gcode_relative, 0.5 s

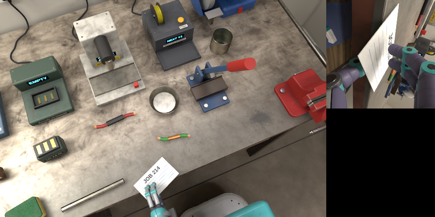R 340 244 10, 87 -9 -48, 48 21 85, 17, tips 0 -16 122, 10 15 123, -10 15 123. Camera 260 242 880, 34 -14 -93, -38 -92 0

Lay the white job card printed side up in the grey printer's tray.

G91 G1 X0.4 Y-0.8 Z10.0 A0.0 B0.0 C0.0 S0.0
M100 (thumb) 0.0 8.2 0.1
M100 (index) 0.0 -8.1 0.1
M100 (middle) 0.0 -8.1 0.1
